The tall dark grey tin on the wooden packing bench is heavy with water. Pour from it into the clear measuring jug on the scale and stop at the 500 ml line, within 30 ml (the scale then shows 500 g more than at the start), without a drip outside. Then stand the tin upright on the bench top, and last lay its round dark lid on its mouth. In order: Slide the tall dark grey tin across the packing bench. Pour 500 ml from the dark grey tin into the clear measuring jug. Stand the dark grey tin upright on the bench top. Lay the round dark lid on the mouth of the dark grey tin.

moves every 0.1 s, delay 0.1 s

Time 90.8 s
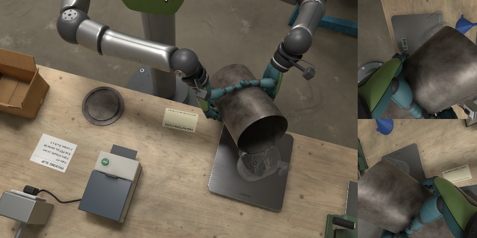C570 R540720343590543509465582456096t509487622i520615620m503617621r486615618l472601604e429686386 L553724346414532461457413523096t515537606i521369606m504369607r488369604l469375583e616722441

hold
Lt499495504
hold
hold
R519497510502497493500 L484492500
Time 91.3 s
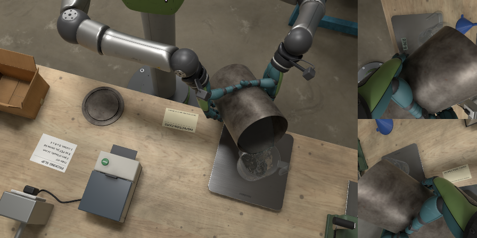C570 R540720343590543509465582456096t509487622i520615620m503617621r486615618l472601604e429686386 L553723346414533461457413523096t515537606i521369606m504369608r488369604l469375583e616721441

L484492500499502504500m500530509
R519497510502498494500 L485492500t498495503r500511506
R519496510503498494500 L485491500499502505500
L485491500499502505500
R519497510 L485492499499502505500
